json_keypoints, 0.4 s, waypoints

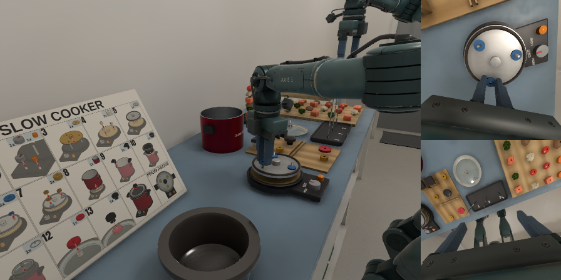R 415 -73 286, 0 0 -100, 0 -100 0, 110. L 422 414 79, 0 2 -100, -94 34 0, 19. Base. Camera 73 949 399, 66 -64 -38, -71 -70 -4
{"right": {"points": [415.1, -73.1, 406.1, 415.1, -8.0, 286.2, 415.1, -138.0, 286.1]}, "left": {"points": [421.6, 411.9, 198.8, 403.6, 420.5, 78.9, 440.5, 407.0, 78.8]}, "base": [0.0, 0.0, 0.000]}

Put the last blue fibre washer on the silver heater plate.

{"left": {"points": [421.5, 412.3, 182.7, 412.6, 417.6, 62.8, 431.4, 410.7, 62.7]}, "base": [-0.2, 0.1, 0.000]}
